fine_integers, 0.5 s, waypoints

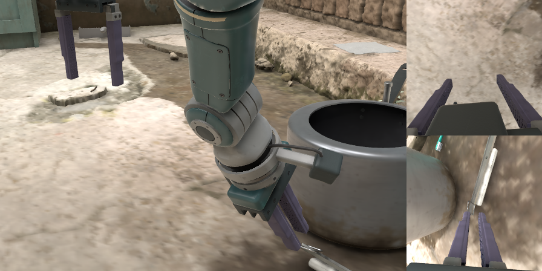R 182 -374 69, 48 -22 -85, -85 12 -51, 14. L 240 -22 220, 0 0 -100, 0 -100 0, 80. Camera -284 -490 402, 81 43 -39, 46 -89 -1
18223,-37444,6857,-18006,21635,-7238,1436,23989,-2187,21963,-31413,-4,11,8000

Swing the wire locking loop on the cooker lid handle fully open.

19833,-38204,4117,-17982,21651,-7245,1436,24057,-2173,21967,-31413,-3,4,8000
